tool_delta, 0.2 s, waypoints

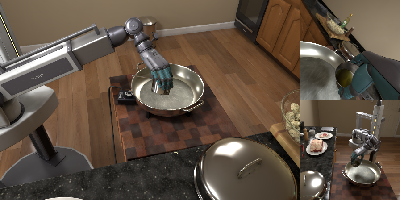R 49 585 722, 13 97 -21, 64 -24 -73, 72, tips 15 2 123, 21 91 122, 4 88 123, -12 84 120, -28 84 106. Camera 737, 0 69 73, 100 0 0

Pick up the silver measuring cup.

R504496506493488493485t502524498i499481501m500499500r500500500l500500500
